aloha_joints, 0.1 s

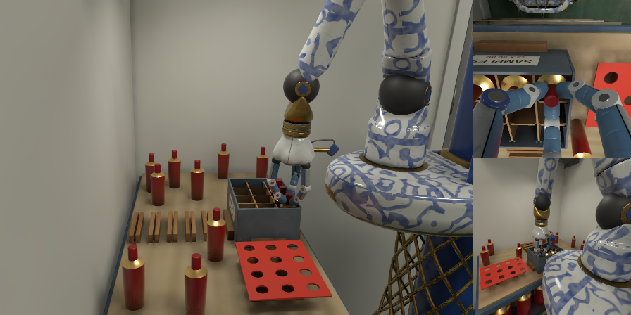R joints -42 20 -30 143 26 21 -71, 335 64 124, 1 -2 -100, 50 87 -1, 10, tips 0 -14 146, 11 7 146, -11 6 146. Torso joints 579. Base. Camera 583 880 485, -14 -94 -31, -99 14 4
[-0.738, 0.353, -0.530, 2.492, 0.451, 0.365, -1.236, 0.07, 0.000, -0.014, 0.146, 0.011, 0.007, 0.146, -0.011, 0.006, 0.146, 0.579, 0.000, 0.000, 0.000]

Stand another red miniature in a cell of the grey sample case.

[-0.736, 0.353, -0.528, 2.490, 0.452, 0.366, -1.237, 0.00, 0.000, -0.011, 0.144, 0.007, 0.005, 0.144, -0.006, 0.004, 0.144, 0.579, 0.000, 0.000, 0.000]
